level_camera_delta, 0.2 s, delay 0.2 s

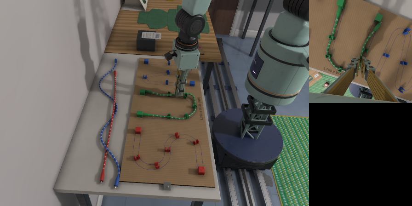R 146 720 828, 0 100 0, -18 0 98, 6. Camera 757, 3 70 72, 100 -4 0

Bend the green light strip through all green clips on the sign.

R501493503500520500494
